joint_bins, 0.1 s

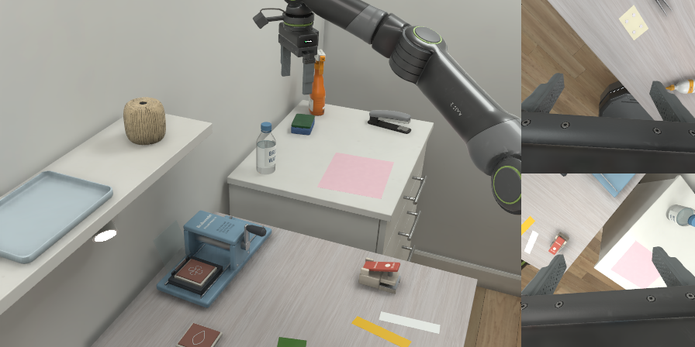R joints 8 109 39 96 -109 -50, 265 -790 446, 0 0 -100, 0 -100 0, 110. L joints 49 11 68 14 -115 8, 641 234 136, 0 0 -100, 0 -100 0, 110. Torso joints 696. Camera 811 398 955, -31 -81 -50, -93 36 0

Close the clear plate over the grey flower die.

120 130 128 136 131 130 255 128 128 128 128 128 128 255 128
